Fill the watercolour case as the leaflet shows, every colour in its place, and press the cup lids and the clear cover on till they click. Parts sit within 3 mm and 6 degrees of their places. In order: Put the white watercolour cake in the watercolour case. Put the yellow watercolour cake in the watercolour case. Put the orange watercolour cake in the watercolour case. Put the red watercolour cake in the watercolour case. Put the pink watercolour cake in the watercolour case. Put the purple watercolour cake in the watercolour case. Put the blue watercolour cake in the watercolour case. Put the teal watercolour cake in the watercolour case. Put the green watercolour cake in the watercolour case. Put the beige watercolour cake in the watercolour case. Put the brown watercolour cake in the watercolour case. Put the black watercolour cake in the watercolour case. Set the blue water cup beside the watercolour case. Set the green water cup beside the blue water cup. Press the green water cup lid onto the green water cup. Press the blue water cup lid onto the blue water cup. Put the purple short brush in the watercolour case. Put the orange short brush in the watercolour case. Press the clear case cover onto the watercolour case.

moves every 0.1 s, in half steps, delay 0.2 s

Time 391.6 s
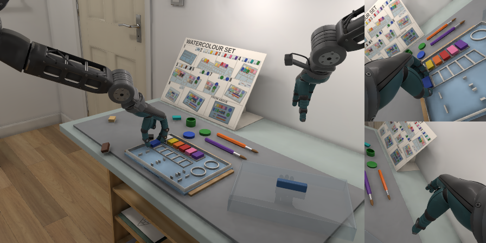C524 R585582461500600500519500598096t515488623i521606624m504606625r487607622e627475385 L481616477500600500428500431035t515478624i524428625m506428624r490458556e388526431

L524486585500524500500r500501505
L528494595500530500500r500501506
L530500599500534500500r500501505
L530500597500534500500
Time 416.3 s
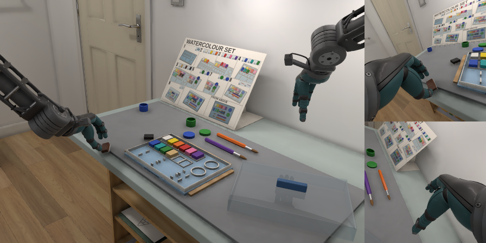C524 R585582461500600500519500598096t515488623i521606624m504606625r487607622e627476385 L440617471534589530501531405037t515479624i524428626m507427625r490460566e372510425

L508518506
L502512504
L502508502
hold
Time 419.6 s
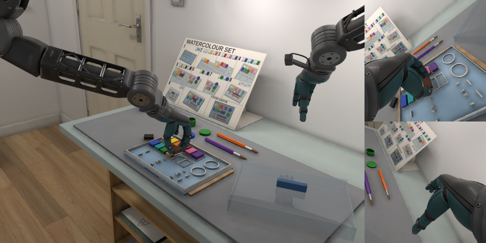C524 R585582461500600500519500598096t515488623i521606624m504606625r487607622e627476385 L500615457499600500426500433027t515475624i524434626m507433625r489457556e397532434

hold
L498500500
hold
L498504500498498498500
L498514502494494492500
L496518502494492490500
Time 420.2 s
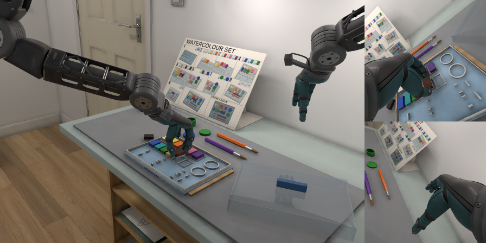C524 R585582461500600500519500598096t515488623i521606624m504606625r487607622e627475385 L500615456500600500426500433027t515475624i524434626m507433625r489457556e397533434

L498516500496494492500
L500510498
L502508500
L500506500
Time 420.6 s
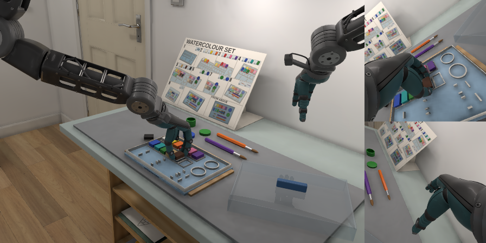C524 R585582461500600500519500598096t515488623i521606624m504606625r487607622e627475385 L500618457505600497429502430027t515475624i524434626m507433625r489457556e397532433

hold
Lt503485497m499505499
hold
hold
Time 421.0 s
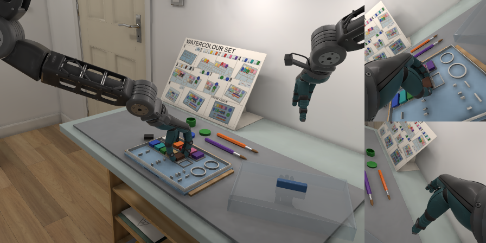C524 R585582461500600500519500598096t515488623i521606624m504606625r487607622e627475385 L500618457506600497429502430027t515475624i524434626m507433625r489457556e398533433

Lt501492498i499504499m500503499
L498502498t499500500i500501500m501500500
L496500498t500502500i500498500m500498500
L494496498t500504500i500496500m500496500
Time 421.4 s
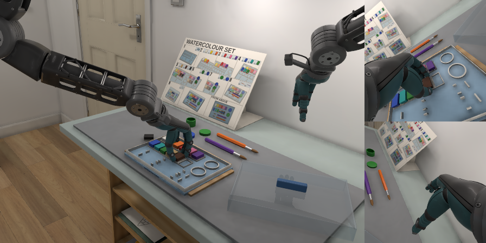C524 R585582461500600500519500598096t515488623i521606624m504606625r487607622e627476385 L500618457506600497429502430028t515476624i524433626m506433625r489457556e398533433

L492484502
L490472512500502502500t500501500m500498500e480492520
L479470532500510502500e469488545
L469478549500522502500i500498500r500501504e458484571
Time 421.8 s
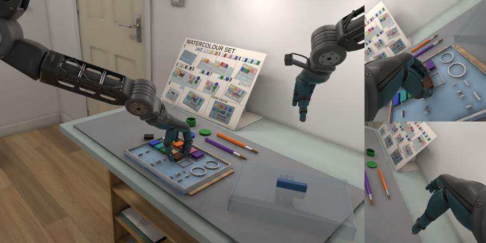C524 R585582461500600500519500598096t515488623i521606624m504606625r487607622e627475385 L499616457505600497429502430036t515480624i524429626m506429625r489457556e395532434

L458490563502532502500r500501505e454476597
L454496569502542502500r501501505e455468615
L454500571502546502500m500499501r501501505e461460623
L452500571502548502500r500501505
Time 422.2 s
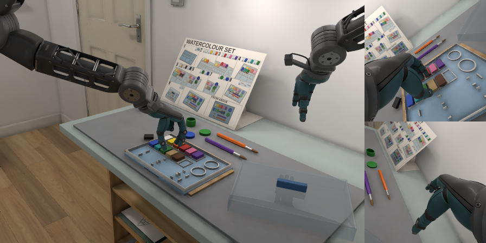C524 R585582461500600500519500598096t515488623i521606624m504606625r487607622e627475385 L492613468503600498416501446036t515479624i524427626m506428625r490458560e387527452

L452500569502548502500m500499500r500501504
L452500569502548504500
L456504565502542502500
L461506559502534502500
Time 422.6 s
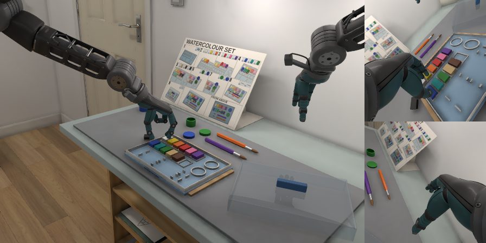C524 R585582461500600500519500598096t515488623i521606624m504606625r487607622e627475385 L483612480501600499404500473037t515479624i524427626m506427625r490459565e382517476

L469512545500522502500
L479514532500514502500
L490512514
L498506504
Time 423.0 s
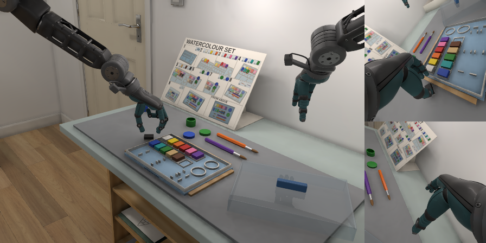C524 R585582461500600500519500598096t515488623i521606624m504606625r487607622e627476385 L476614491499600500400499493037t515479624i524427626m506427625r490460566e383508489

hold
hold
hold
L500512500
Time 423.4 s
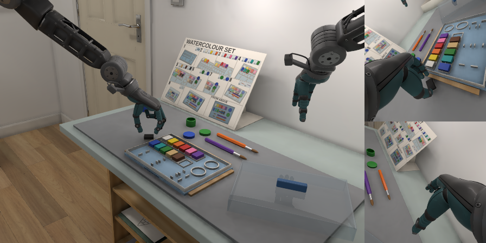C524 R585582461500600500519500598096t515488623i521606624m504606625r487607622e627476385 L475615492499600500400499495037t515479624i524427626m506427625r490460566e383508490

L500522500
L500526498
L500520498
L500514500
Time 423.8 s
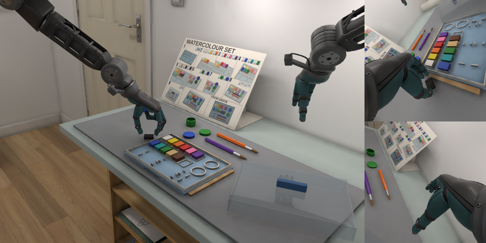C524 R585582461500600500519500598096t515488623i521606624m504606625r487607622e627476385 L475618492499600500400499495037t515479624i524427626m506427625r490460566e385510490

L500508500
L498508500500500500500i500499500
Li500498500
hold
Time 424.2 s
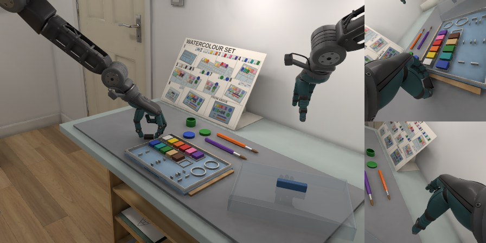C524 R585582461500600500519500598096t515488623i521606624m504606625r487607622e627476385 L476620492500600500400500495036t515479624i524429625m506427625r490460566e386511490

L496506500i500497500
Li500497501
Lt500495500i500502501m500505500
hold
Lt500495500i500504500m500505500
Lt499500500i500505500m499500500
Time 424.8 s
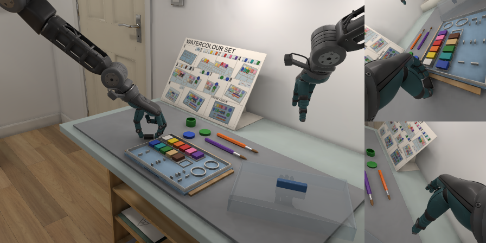C524 R585582461500600500519500598096t515488623i521606624m504606625r487607622e627476385 L476620492500600500400500495031t515476624i524430625m506430625r490460566e386511490

Li500505500
Lt500499500i500501500m500501500
Lt501492498i499502499m500504499
Lt502486497i499504498m500506498r500500497
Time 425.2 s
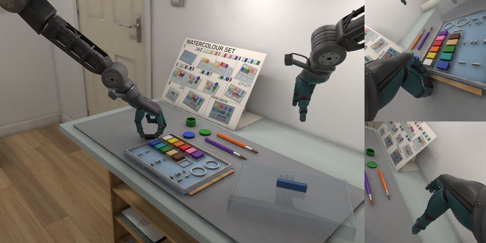C524 R585582461500600500519500598096t515488623i521606624m504606625r487607622e627476385 L476619492501600500400501495031t514477625i524432626m506431625r490460566e386511490

Lt502484496i499507498m500507497
Lt501486497i499508499r500500497
L494496500i499508499m500507498r500500497
L494478500
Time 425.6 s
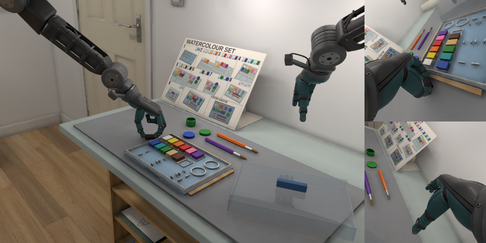C524 R585582461500600500519500598096t515488623i521606624m504606625r487607622e627476385 L476620492500600500400500495027t516474624i524431625m506432625r490460563e386511490

L506462488500496502500r500500497
L523454471500486500500
L537464447500476500500r500499497
L548480431500468500500
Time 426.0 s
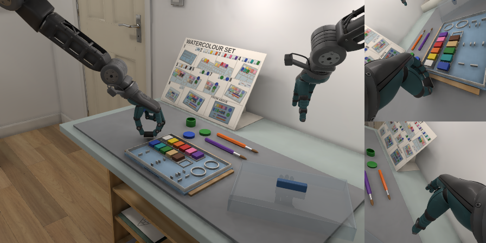C524 R585582461500600500519500598096t515488623i521606624m504606625r487607622e627475385 L477614490499600500400499491027t515474624i523432625m506432625r490460559e382510487

L556492425500462500500
L558496423500458498500r500499498
L556498423502456500500e531560385
L556500423502456500500e541552383
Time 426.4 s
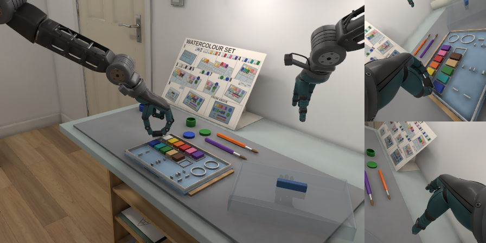C524 R585582461500600500519500598096t515488623i521606624m504606625r487607622e627475385 L487611476500600499405499467027t515474624i523432625m506432625r490458557e383522467

L556500427502458500500e549544387
L552500429502464500500e551534393
L546500437502470500500e548526411
L541504445502476500500
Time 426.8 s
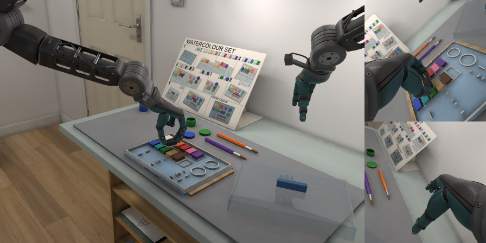C524 R585582461500600500519500598096t515488623i521606624m504606625r487607622e627475385 L497611463500600500417500444027t515474624i523432625m506432625r490458556e392531445

L533508457500484500500
L523516469
L510516482
hold
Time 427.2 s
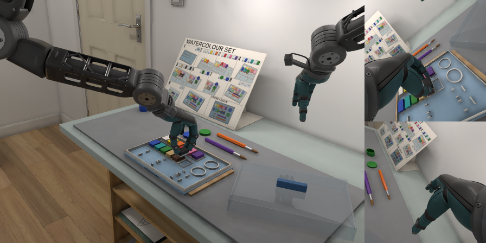C524 R585582461500600500519500598096t515488623i521606624m504606625r487607622e627475385 L505612452500600500426500432027t515474624i523432625m506432625r490458556e400534434

hold
L500500500500500498500
hold
hold
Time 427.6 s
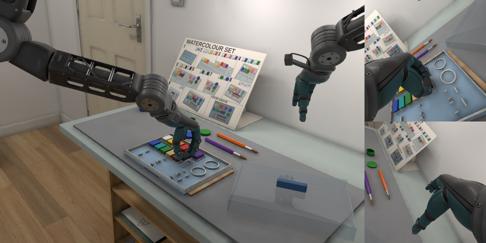C524 R585582461500600500519500598096t515488623i521606624m504606625r487607622e627475385 L505614451500600500426500432027t515474624i523432625m506432625r490458556e401534433

L500510500500502500500
L500518500
L500518500500502500500
L500514500
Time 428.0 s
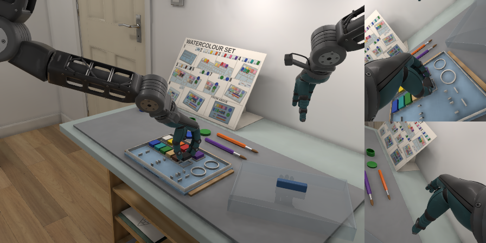C524 R585582461500600500519500598096t515488623i521606624m504606625r487607622e627475385 L505615451500600500426500433027t515474624i523432625m506432625r490458556e401534433

L500510502
hold
L498504500
hold
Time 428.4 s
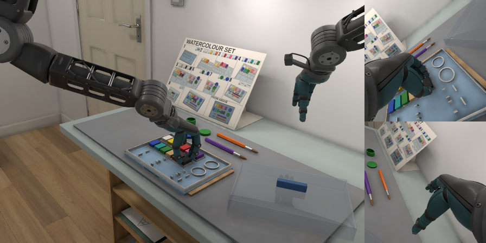C524 R585582461500600500519500598096t515488623i521606624m504606625r487607622e627475385 L505618451500600500425500433027t515474624i523432625m506432625r490458556e402535433

hold
L500500500
hold
Lt500493498i500503499m500503499
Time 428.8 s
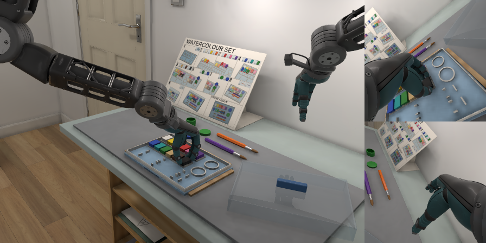C524 R585582461500600500519500598096t515488623i521606624m504606625r487607622e627475385 L505618451500600500425500433029t515475624i524431625m506431625r490458556e402535433

L498500498t500499500i500501500m500501500
Lt500502500i500498500m500498500
L498498498t500504500i500496500m500496500
L496488500
L496472506
L489464528r500501504
L479470558r500502506
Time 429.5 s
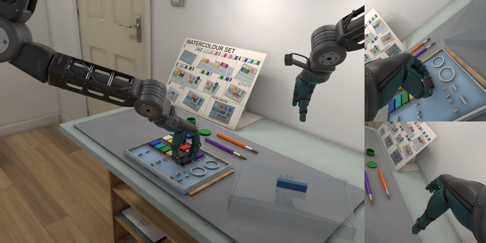C524 R585582461500600500519500598096t515488623i521606624m504606625r487607622e627475385 L504614452500600500425500433036t515479624i524427625m506428625r490458556e400534433

L466482587r500502506
L459492605r500501506e466488571
L457498615
L455500619r500500503
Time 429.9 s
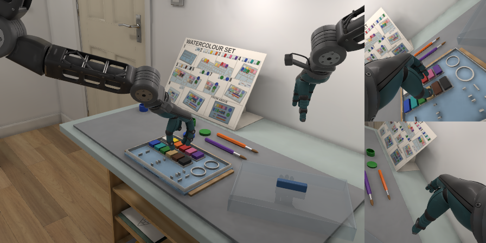C524 R585582461500600500519500598096t515488623i521606624m504606625r487607622e627475385 L498611466500600500425500433036t515479624i524427625m506427625r490460563e394532442

L453500619
L455500617
L455500619500498502500
L455500617
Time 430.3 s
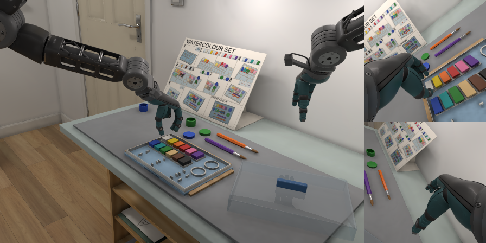C524 R585582461500600500519500598096t515488623i521606624m504606625r487607622e627475385 L489611490500600500425500433036t515479624i524427625m506427625r490460566e388528457

L455500619e484470572
L455500619e488466572
L453500619
L453500617
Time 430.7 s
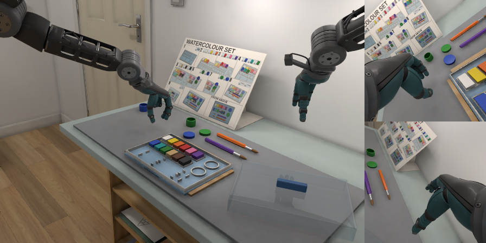C524 R585582461500600500519500598096t515488623i521606624m504606625r487607622e627476385 L480611514499600500426500433036t515479624i524427625m506427625r490460566e386522471

L455500617
L455500617
L457500611500498500500
L462502601
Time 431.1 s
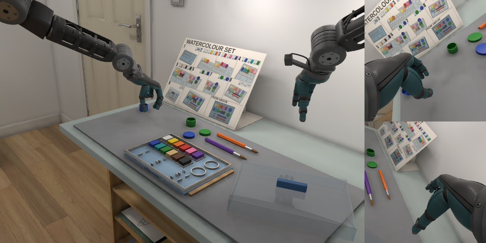C524 R585582461500600500519500598096t515488623i521606624m504606625r487607622e627475385 L470611540500600500426500433036t515479624i524427625m506427625r490460566e386515484

L470504581
L477508559
L485510536
L494506516
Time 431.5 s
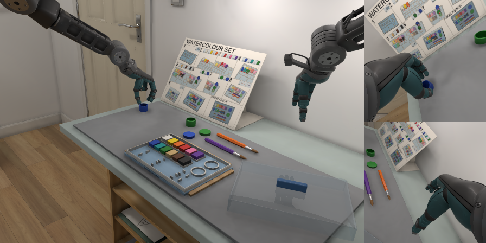C524 R585582461500600500519500598096t515488623i521606624m504606625r487607622e627475385 L464612555500600500427500432036t515479624i524427625m506427625r490460566e389511493

hold
hold
hold
L500514500t500504500i500497500m500497500
L500528498
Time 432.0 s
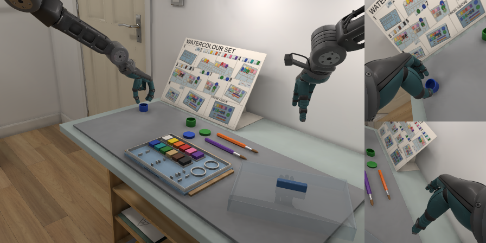C524 R585582461500600500519500598096t515488623i521606624m504606625r487607622e627475385 L464612556500600500427500432036t515479624i524427625m506427625r490460566e390510494

L502530496t500503500
L502522498m500499500
L500514502
L498510502
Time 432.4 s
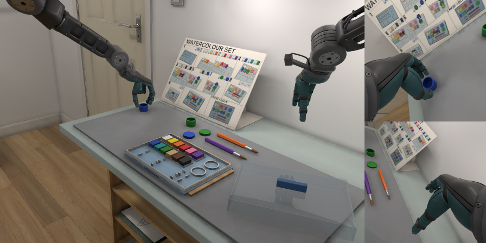C524 R585582461500600500519500598096t515488623i521606624m504606625r487607622e627475385 L464617556500600500427500432043t515482624i524424625m506425625r490460566e393513494

hold
hold
hold
Lt500495500i500505500m500505500
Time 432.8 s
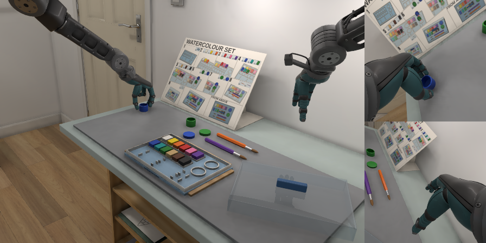C524 R585582461500600500519500598096t515488623i521606624m504606625r487607622e627475385 L464618556500600500427500432043t515482624i524424625m506424625r490460566e394513495

hold
Lt500495500i500505500m500505500
Lt500496500i500505500m500505500
Lt500496500i500505500m500505500
Lt500501500i500501500m500502500
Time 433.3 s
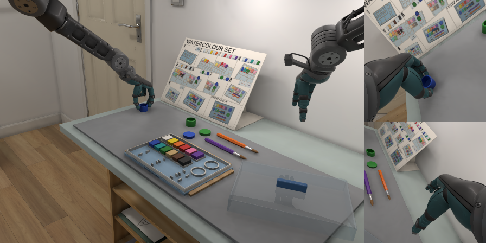C524 R585582461500600500519500598096t515488623i521606624m504606625r487607622e627475385 L464618556500600500427500432033t515477624i524429625m506430625r490460566e394513495

Lt500495499i500502499m500502499
Lt501488497i499504498m500504498r500500497
Lt501484496i499506498m500506497
Li499506499m500506498r500500497
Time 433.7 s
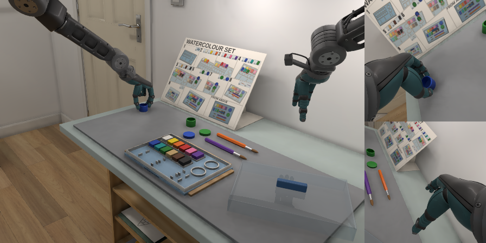C524 R585582461500600500519500598096t515488623i521606624m504606625r487607622e627475385 L464618556500600500427500432031t515477624i524431625m506432625r490460566e394513495

L502490498i499507499r500500497
L504472494m500507498
L513460476t501487497r500500497
L527462449
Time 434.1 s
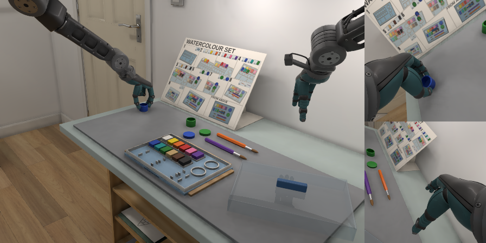C524 R585582461500600500519500598096t515488623i521606624m504606625r487607622e627475385 L464616556500600500427500432029t515475624i524431625m506431625r490460561e392512494

L544474419r500499497
L556488399e487528452
L563496391
L565500388r500499499
